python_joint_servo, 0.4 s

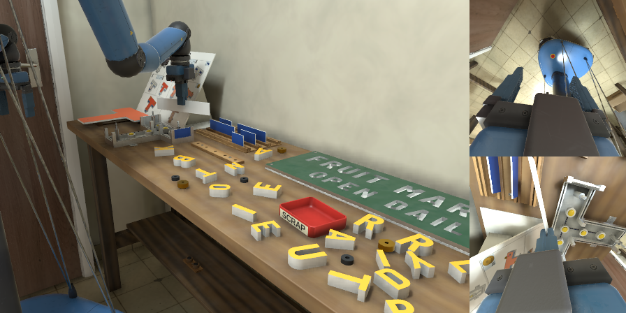R joints -6 22 85 0 -107 103, 561 -165 110, 0 0 -100, -99 12 0, 2. L joints 6 -33 139 0 -106 0, 229 231 106, 0 0 -100, 10 -100 0, 94. Torso joints 743. Base. Camera -595 -892 360, 86 40 -32, 41 -91 -1
right.servo_j([-0.105, 0.378, 1.481, -0.002, -1.861, 1.797])
right.gripper.move(0.002)
left.servo_j([0.099, -0.571, 2.425, -0.002, -1.857, -0.003])
left.gripper.move(0.094)
torso.move(0.743)
base.move(0.000, 0.000, 0.000)

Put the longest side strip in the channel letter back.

right.servo_j([-0.172, 0.360, 1.455, -0.002, -1.818, 2.254])
right.gripper.move(0.000)
left.servo_j([0.098, -0.571, 2.425, -0.001, -1.857, -0.002])
